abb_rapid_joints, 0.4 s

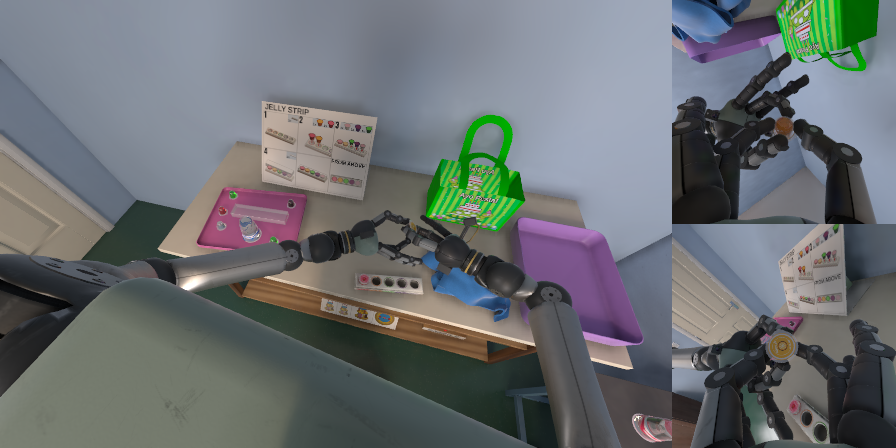R joints 11 21 -15 90 -58 8 142, 547 -12 214, 33 93 -15, 74 -35 -57, 18, tips 0 -20 144, 23 80 145, 0 15 146, -23 80 145. L joints 15 39 -55 99 3 15 -77, 544 1 214, 58 -81 1, 76 55 36, 19, tips 0 20 145, 23 -89 139, 0 -17 147, -23 -89 139. Torso joints 835. Base. Head 22 55. Camera 121 27 790, 53 21 -82, 38 -93 0
T_ROB_R: MoveAbsJ [11.0,21.2,-14.9,89.8,-57.6,8.5,142.1], vmax, fine, tool0;
T_ROB_R: g_MoveTo 18.0;
T_ROB_R: Set_thumb [0.0,-20.3,144.4];
T_ROB_R: Set_index [23.0,79.6,144.6];
T_ROB_R: Set_middle [0.0,15.4,146.0];
T_ROB_R: Set_ring [-23.0,79.6,144.6];
T_ROB_L: MoveAbsJ [14.6,38.5,-54.6,98.7,2.8,15.0,-76.7], vmax, fine, tool0;
T_ROB_L: g_MoveTo 19.0;
T_ROB_L: Set_thumb [0.0,19.6,144.9];
T_ROB_L: Set_index [23.0,-89.2,139.3];
T_ROB_L: Set_middle [0.0,-17.1,146.8];
T_ROB_L: Set_ring [-23.0,-88.8,139.1];
Set_torso [834.6];
Set_base [0.0,0.0,0.0];
Set_head [22.1,55.1];

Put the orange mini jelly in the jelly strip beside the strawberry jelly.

T_ROB_R: MoveAbsJ [10.9,21.4,-14.8,89.8,-57.7,8.7,142.0], vmax, fine, tool0;
T_ROB_R: g_MoveTo 3.3;
T_ROB_R: Set_thumb [0.0,-13.3,142.4];
T_ROB_R: Set_index [23.0,78.6,144.6];
T_ROB_R: Set_middle [0.0,4.4,142.0];
T_ROB_R: Set_ring [-23.0,78.6,144.6];
T_ROB_L: MoveAbsJ [14.4,38.8,-54.5,98.3,2.8,15.7,-76.7], vmax, fine, tool0;
T_ROB_L: g_MoveTo 21.0;
T_ROB_L: Set_thumb [0.0,20.6,144.9];
T_ROB_L: Set_index [23.0,-88.8,138.8];
T_ROB_L: Set_middle [0.0,-18.1,146.8];
T_ROB_L: Set_ring [-23.0,-88.9,139.0];
Set_head [22.0,55.1];
